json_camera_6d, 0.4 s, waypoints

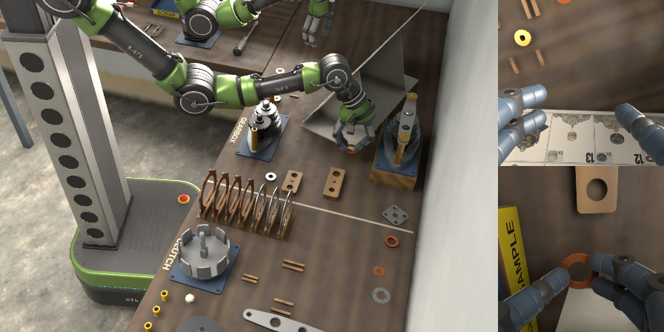R 276 -58 1400, 0 69 72, -96 -19 18, 17, tips 0 -18 145, 12 16 147, -12 16 147. L 214 -400 1600, 1 69 72, 65 -56 52, 57, tips 0 38 146, 12 -37 146, -12 -37 146. Base. Camera 1863, -1 -69 -72
{"right": {"position": [0.276, -0.058, 1.400], "rotation": [-0.267, 0.695, -0.668, -0.964, -0.193, 0.185], "gripper": 0.017, "thumb": [0.000, -0.018, 0.145], "index": [0.012, 0.016, 0.147], "middle": [-0.012, 0.016, 0.147]}, "left": {"position": [0.214, -0.400, 1.600], "rotation": [-0.762, -0.459, 0.456, 0.647, -0.556, 0.522], "gripper": 0.057, "thumb": [0.000, 0.038, 0.146], "index": [0.012, -0.037, 0.146], "middle": [-0.012, -0.037, 0.146]}, "base": [0.000, 0.000, 0.000]}

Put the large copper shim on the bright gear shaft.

{"right": {"position": [0.239, -0.142, 1.343], "rotation": [-0.277, 0.695, -0.664, -0.961, -0.196, 0.196], "gripper": 0.002, "thumb": [0.000, -0.009, 0.143], "index": [0.012, 0.009, 0.145], "middle": [-0.012, 0.008, 0.144]}, "left": {"position": [0.214, -0.400, 1.600], "rotation": [-0.762, -0.459, 0.456, 0.647, -0.555, 0.522], "gripper": 0.058, "thumb": [0.000, 0.037, 0.146], "index": [0.012, -0.038, 0.146], "middle": [-0.012, -0.038, 0.146]}, "base": [0.000, 0.000, 0.000]}
